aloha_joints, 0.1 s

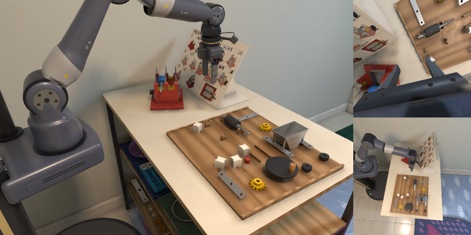R joints 14 47 57 1 76 8, 609 -135 1039, 0 1 -100, -38 -92 -1, 68. Torso joints 550. Base. Camera -93 -790 1423, 54 67 -51, 76 -65 -3
[0.247, 0.823, 0.997, 0.012, 1.322, 0.145, 0.62, 0.550, 0.000, 0.000, 0.000]

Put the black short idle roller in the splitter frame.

[0.326, 0.903, 0.937, 0.008, 1.296, 0.009, 0.62, 0.550, 0.000, 0.000, 0.000]
